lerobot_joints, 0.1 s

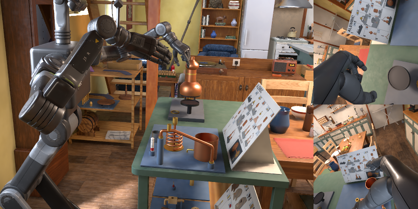R joints 56 72 -8 125 93 -73 86, 389 -235 445, 22 83 -52, 96 -27 -1, 96, tips 15 -12 123, 21 106 124, 4 106 125, -13 107 122, -28 104 102. L joints 76 66 -47 96 80 -79 -23, 515 388 299, 24 25 -94, -75 66 -1, 35, tips 16 -12 124, 15 -81 126, 6 -43 74, -10 -40 65, -22 -39 60. Torso joints 365. Base. Camera 463 -1359 609, -5 95 -30, 100 6 3
{"right_j1.pos": 55.8, "right_j2.pos": 71.9, "right_j3.pos": -7.8, "right_j4.pos": 124.5, "right_j5.pos": 93.0, "right_j6.pos": -72.9, "right_j7.pos": 86.1, "right_grip.pos": 100, "right_thumb_x.pos": 14.9, "right_thumb_y.pos": -12.0, "right_thumb_z.pos": 123.1, "right_index_x.pos": 21.1, "right_index_y.pos": 105.7, "right_index_z.pos": 124.2, "right_middle_x.pos": 3.9, "right_middle_y.pos": 106.3, "right_middle_z.pos": 125.3, "right_ring_x.pos": -12.5, "right_ring_y.pos": 106.7, "right_ring_z.pos": 121.6, "right_little_x.pos": -28.2, "right_little_y.pos": 104.4, "right_little_z.pos": 102.2, "left_j1.pos": 76.0, "left_j2.pos": 66.2, "left_j3.pos": -46.8, "left_j4.pos": 95.7, "left_j5.pos": 80.1, "left_j6.pos": -78.6, "left_j7.pos": -22.9, "left_grip.pos": 36, "left_thumb_x.pos": 15.5, "left_thumb_y.pos": -12.3, "left_thumb_z.pos": 124.2, "left_index_x.pos": 15.2, "left_index_y.pos": -80.7, "left_index_z.pos": 125.6, "left_middle_x.pos": 6.0, "left_middle_y.pos": -43.3, "left_middle_z.pos": 74.3, "left_ring_x.pos": -9.6, "left_ring_y.pos": -39.6, "left_ring_z.pos": 65.4, "left_little_x.pos": -21.7, "left_little_y.pos": -38.8, "left_little_z.pos": 59.8, "t1.pos": 365.3, "forward.pos": 0.0, "left.pos": 0.0, "turn_left.pos": 0.0}

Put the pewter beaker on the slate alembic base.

{"right_j1.pos": 55.8, "right_j2.pos": 71.9, "right_j3.pos": -7.8, "right_j4.pos": 124.5, "right_j5.pos": 93.0, "right_j6.pos": -72.9, "right_j7.pos": 86.1, "right_grip.pos": 100, "right_thumb_x.pos": 14.9, "right_thumb_y.pos": -12.0, "right_thumb_z.pos": 123.1, "right_index_x.pos": 21.1, "right_index_y.pos": 105.6, "right_index_z.pos": 124.3, "right_middle_x.pos": 3.9, "right_middle_y.pos": 106.3, "right_middle_z.pos": 125.3, "right_ring_x.pos": -12.6, "right_ring_y.pos": 106.7, "right_ring_z.pos": 121.6, "right_little_x.pos": -28.2, "right_little_y.pos": 104.3, "right_little_z.pos": 102.2, "left_j1.pos": 73.1, "left_j2.pos": 65.5, "left_j3.pos": -46.9, "left_j4.pos": 103.8, "left_j5.pos": 80.5, "left_j6.pos": -76.9, "left_j7.pos": -19.1, "left_grip.pos": 36, "left_thumb_x.pos": 15.6, "left_thumb_y.pos": -12.2, "left_thumb_z.pos": 124.2, "left_index_x.pos": 15.3, "left_index_y.pos": -81.2, "left_index_z.pos": 125.5, "left_middle_x.pos": 5.8, "left_middle_y.pos": -44.0, "left_middle_z.pos": 73.6, "left_ring_x.pos": -9.7, "left_ring_y.pos": -40.1, "left_ring_z.pos": 65.7, "left_little_x.pos": -21.4, "left_little_y.pos": -39.2, "left_little_z.pos": 59.5, "t1.pos": 365.3, "forward.pos": 0.1, "left.pos": -0.1, "turn_left.pos": 0.0}
